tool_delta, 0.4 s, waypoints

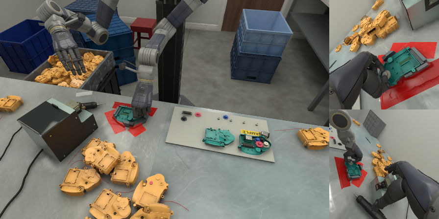R -327 418 639, 19 94 -29, 51 -34 -79, 96, tips 15 -12 123, 21 106 124, 4 106 125, -13 107 122, -28 104 102. L -100 590 556, 0 100 1, 23 -1 97, 3, tips 18 -34 106, 18 -58 108, 6 -45 64, -10 -42 57, -22 -42 52. Base. Camera 611, 0 71 70, 100 0 0

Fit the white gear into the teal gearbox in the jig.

R500500500 L500500500500500500502t500502500i500498500m500500500r500500500l501501501
